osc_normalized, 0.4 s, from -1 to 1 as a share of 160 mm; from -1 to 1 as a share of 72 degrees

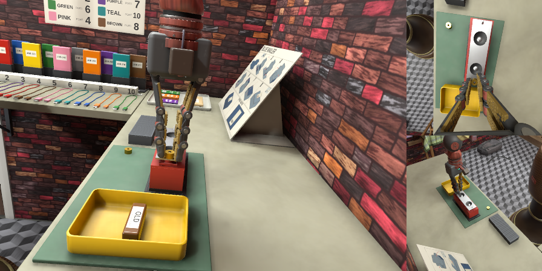R 706 74 97, -1 0 -100, 86 51 -1, 14. Camera 884 -328 286, -27 90 -35, 94 33 12

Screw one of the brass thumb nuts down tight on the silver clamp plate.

[-0.005, -0.001, -0.002, -0.005, 0.001, -0.665, 0.90]
